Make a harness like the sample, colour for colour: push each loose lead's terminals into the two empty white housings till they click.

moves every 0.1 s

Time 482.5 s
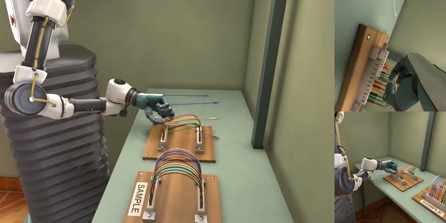C526 R499617460547535419587500550000t518537606i519557608m506543574r490540566l479539560e395584440

Ri500495500
Ri500495500
Rt500502500
Rt500503500i501495499
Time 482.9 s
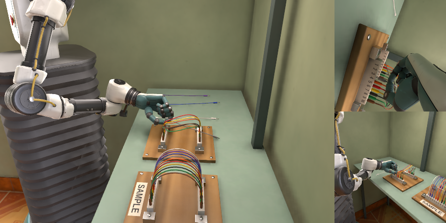C526 R499617460547535419587500550000t518539607i519553608m506543574r490540566l479539560e395584440

Rt500504500i501495499
Rt500505500
Rt500506499
Rt501510493i502491493m500501499r500500499l500500499
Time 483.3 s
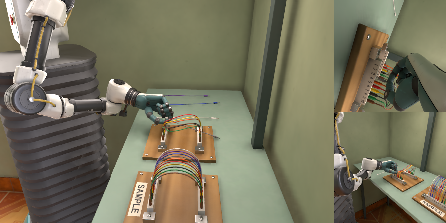C526 R499617460547535419587500550000t518540608i519552609m506543574r490540566l479539560e394584440

Rt503519486i504482486m501500497r500500497l501500497
Rt504525479i506477479
Rm500500497r500500497l501501497
Rm500500497r500500497l501500497
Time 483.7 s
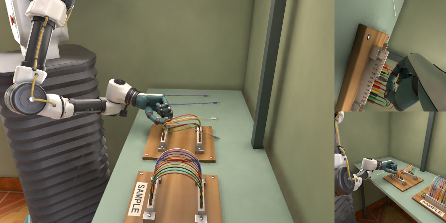C526 R499617460547535419587500550000t518541607i519551608m507543570r490540563l479540556e395584440

R500499501501501500500m500500497r500500497l500500498
R500500501m500500497r500500497l500500498
R500501501m500500497r500500497l500500498
R500503501m500500497l500501498
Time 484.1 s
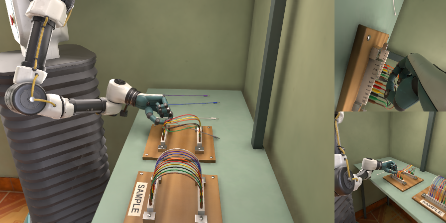C526 R499617460546536419587499549000t518541607i519551608m507543566r490540559l479539553e395584440

R500505500m500500497r500501498l500501498
R500507500
R500509499m500501498r499501499l500501499
R500511499r499501499
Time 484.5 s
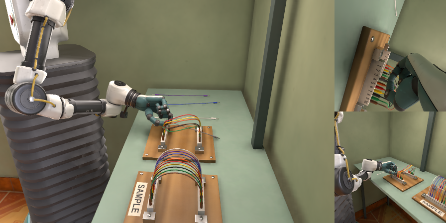C526 R499619460546536419587499549000t517541607i519551608m507544563r490541557l478541552e395584440

R500509499m500501499l500501499
R500509499r500501499
R500510498r500501499
R499511498r500502499
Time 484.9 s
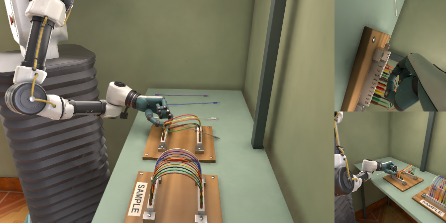C526 R499619460547535419587498549000t517541607i519551608m507545563r490542556l478542551e395584440

hold
hold
R500506499t504522483i505480483m500500501r500500501l500500501
R500501500t502510492i502492492m500498503r500499502l500500503
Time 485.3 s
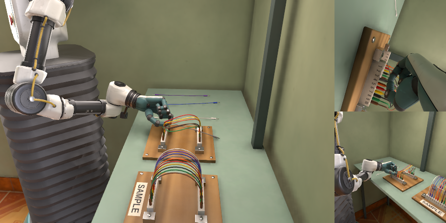C526 R499619460546536419587499549000t517541607i519551608m507545563r490543556l478542551e395584440

R500497501t500495498i499507498m500500506r500499505l501498507
R499494502t500489501i498512500m500499506r500498505l500498504
R496491509t500487502i498513501m500500505l500499502
R494488515t500491501r500500502l500500502
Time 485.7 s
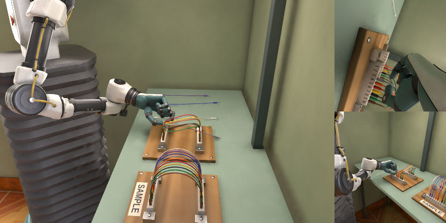C526 R498617461546536419587499549008t518530607i518563607m507543570r490541562l478540556e394584441

R496486518500502500500t500498500i500502501m499500504r500500502
R501485518501505499500r500500502
R513489513503509499500i500499500r500500502l501500501
R524495507505512498500r500500502l501500501
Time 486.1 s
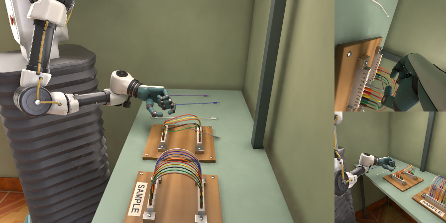C526 R500612467539538416591497541009t518530607i518564608m506543574r490541564l478540558e393590451

R534500502506515498500
R538503499506517499500r500499501l500499501
R538505498506518500500r500499501
R537506498506519501500
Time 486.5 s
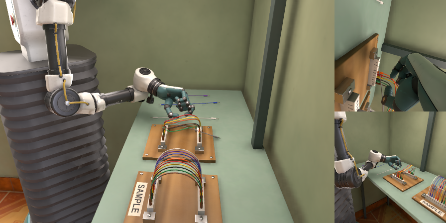C526 R514615466518545413598494517008t518530607i518564608m506543574r490540566l478539560e412595461

R535506498506519502500
R533504498507518503500
R531502497507518503500
R528498497506518502500
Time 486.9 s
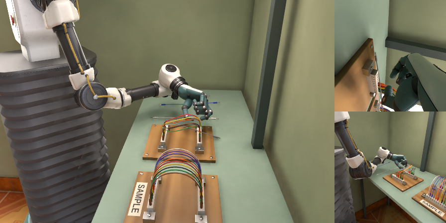C526 R527617465493554416599497490008t518530607i518564608m506543574r490540566l478539560e433595470

R522496498505515502500
R514495500504511502500
R507496500503506501500
hold
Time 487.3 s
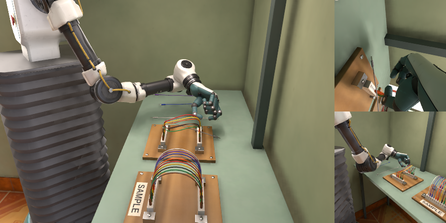C526 R532616464481557420597500477008t518530607i518564608m506543574r490540566l478539560e445592476

hold
hold
hold
hold
R498499500
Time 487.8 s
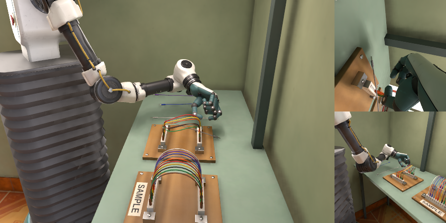C526 R532616464481558421597500477008t518530607i518564608m506543574r490540566l478539560e445591476

hold
hold
hold
R499498497503503497500
R499499494507506493500
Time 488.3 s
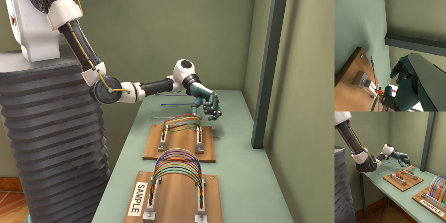C526 R532617464481559422597499476008t518530607i518564608m506543574r490540566l478539560e445592475

R499499491510508490500
R499499491512509488500
R500498491513509488500
R500498492513509488500
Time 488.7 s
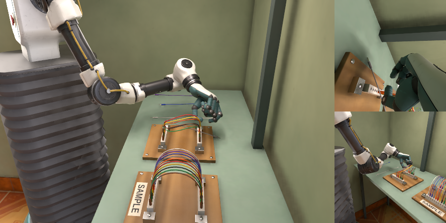C526 R532618461482574435592489463008t518530607i518564608m506543574r490540566l478539560e445591469

R500497493512510488500
R499497493512510488500
R500496495513510488500
R499496495513510489500
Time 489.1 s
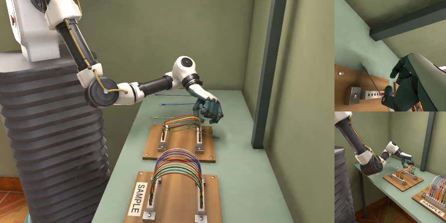C526 R532617458487585449585483451008t518530607i518564608m506543574r490540566l478539560e445589461

R499495496513510489500
R499495497513510490500
R499494498513511490500
R499493499513511490500
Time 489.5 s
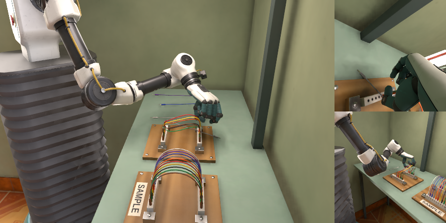C526 R533616457496595469572482434008t518530607i518564608m506543574r490540566l478539560e445586454

R498493501513511490500
R498492501513511491500
R497492502513512492500
R496492503514512492500
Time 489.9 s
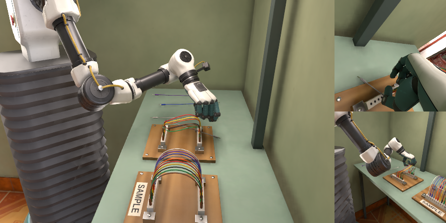C526 R532614458505599487558487420008t518530607i518564608m506543574r490540566l478539560e445582446

R495492504514512493500
R494492504513512493500
R494493504511511495500
R495494504508508497500
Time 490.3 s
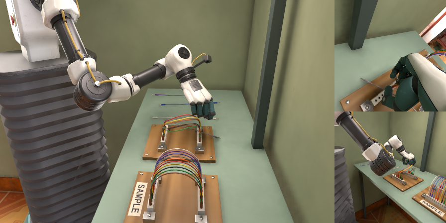C526 R531612460514599504543497410008t518530607i518564608m506543574r490540566l478539560e445578439

hold
R499498502501502499500
hold
R499499501500500500500
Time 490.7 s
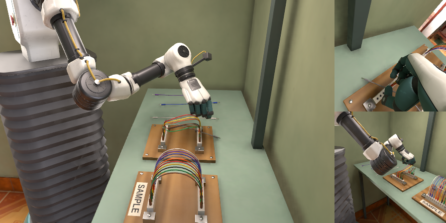C526 R530611461516598507539500408008t518530607i518564608m506543574r490540566l478539560e445577438

hold
hold
R510503495498501504500
R521508491495501508500
